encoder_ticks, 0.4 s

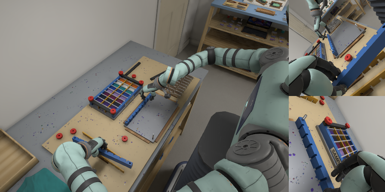R joints 61 35 -64 103 59 -89 81, 494 -33 79, 3 -8 -100, 92 38 -1, 24, tips 13 21 104, 17 57 105, 3 57 105. L joints 47 70 -48 77 145 -80 -57, 488 336 99, 2 -8 -100, -13 99 -9, 10, tips 15 -34 103, 21 -56 106, 6 -56 106. Torso joints 297. Base. Camera 195 530 784, 34 -59 -73, -84 -54 5
2738,2442,1318,3223,2715,1041,2974,24,13,21,104,17,57,105,3,57,105,2582,2844,1498,2929,3697,1136,1399,10,15,-34,103,21,-56,106,6,-56,106,297,0,0,2048

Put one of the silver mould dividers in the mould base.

2706,2566,1328,3273,2778,1242,2674,24,13,21,104,17,57,105,3,57,106,2539,2932,1481,3219,3463,1463,1656,0,15,-45,98,20,-51,105,5,-51,104,297,0,0,2048
